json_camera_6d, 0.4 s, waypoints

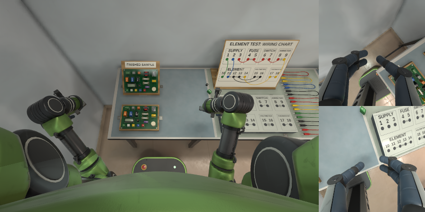R 263 27 734, 29 21 93, 94 12 -32, 34, tips 0 -26 145, 12 25 146, -12 25 146. L -401 29 702, -40 26 88, 65 -60 47, 19, tips 0 19 145, 12 -18 147, -12 -18 147. Base. Head 0 65. Camera 851, 0 -42 -91
{"right": {"position": [0.263, 0.027, 0.734], "rotation": [0.183, -0.970, 0.161, 0.939, 0.124, -0.320], "gripper": 0.034, "thumb": [0.000, -0.026, 0.145], "index": [0.012, 0.025, 0.146], "middle": [-0.012, 0.025, 0.146]}, "left": {"position": [-0.401, 0.029, 0.702], "rotation": [-0.647, -0.759, -0.066, 0.652, -0.596, 0.469], "gripper": 0.019, "thumb": [0.000, 0.019, 0.145], "index": [0.012, -0.018, 0.147], "middle": [-0.012, -0.018, 0.147]}, "base": [0.000, 0.000, 0.000], "head": [-0.002, 1.135]}

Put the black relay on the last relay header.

{"right": {"position": [0.379, 0.028, 0.708], "rotation": [0.581, -0.814, -0.020, 0.715, 0.522, -0.464], "gripper": 0.035, "thumb": [0.000, -0.026, 0.144], "index": [0.012, 0.026, 0.146], "middle": [-0.012, 0.025, 0.146]}, "left": {"position": [-0.401, 0.029, 0.702], "rotation": [-0.647, -0.759, -0.065, 0.652, -0.596, 0.470], "gripper": 0.019, "thumb": [0.000, 0.019, 0.145], "index": [0.012, -0.017, 0.147], "middle": [-0.012, -0.018, 0.147]}, "base": [0.000, 0.000, 0.000], "head": [-0.001, 1.135]}
